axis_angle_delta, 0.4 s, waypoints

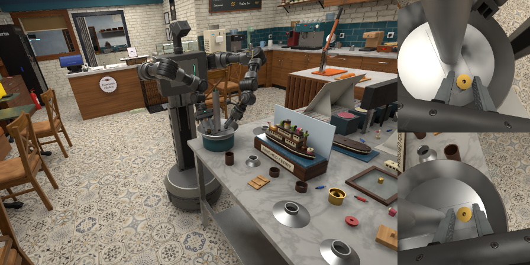R 523 3 124, 61 4 -79, 6 -100 0, 32. L 518 123 124, -34 -51 -79, -84 54 0, 33. Base. Camera 1598 -412 680, -85 28 -44, 35 93 -9

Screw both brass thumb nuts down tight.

right position: 0.0 0.0 0.0; rotation: 0.02 0.01 1.00 22.8; gripper: 3.3
left position: 0.0 0.0 -0.1; rotation: 0.01 0.01 1.00 37.3
